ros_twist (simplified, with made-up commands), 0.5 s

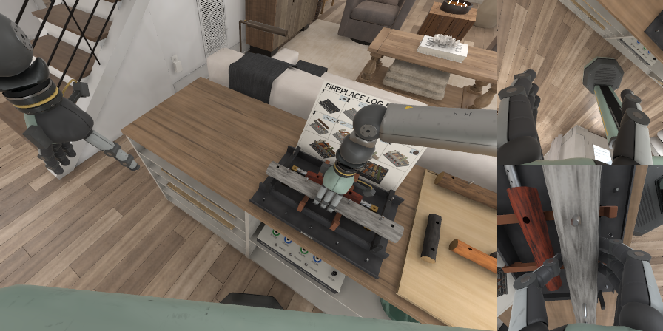R 493 -224 112, -1 1 -100, -87 49 1, 46, tips 0 -32 144, 23 32 146, 0 32 147, -23 32 147. L 376 343 382, 0 0 -100, 0 -100 0, 126, tips 0 76 145, 23 -74 147, 0 -74 147, -23 -74 147. Base. Camera 130 6 731, 60 5 -80, 8 -100 0

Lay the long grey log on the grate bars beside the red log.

right_twist: {linear: {x: -0.001, y: -0.002, z: -0.032}, angular: {x: 0.02, y: -0.01, z: 0.00}}
right_gripper: {position: 0.031}
right_thumb: {thumb_x: 0.000, thumb_y: 0.000, thumb_z: 0.000}
right_index: {index_x: 0.000, index_y: 0.000, index_z: 0.000}
right_middle: {middle_x: 0.000, middle_y: 0.000, middle_z: 0.000}
right_ring: {ring_x: 0.000, ring_y: 0.000, ring_z: 0.000}
left_twist: {linear: {x: 0.000, y: 0.000, z: 0.000}, angular: {x: 0.00, y: 0.00, z: 0.00}}
left_gripper: {position: 0.126}
left_thumb: {thumb_x: 0.000, thumb_y: 0.000, thumb_z: 0.000}
left_index: {index_x: 0.000, index_y: 0.000, index_z: 0.000}
left_middle: {middle_x: 0.000, middle_y: 0.000, middle_z: 0.000}
left_ring: {ring_x: 0.000, ring_y: 0.000, ring_z: 0.000}
cmd_vel: {linear: {x: 0.000, y: 0.000}, angular: {z: 0.000}}
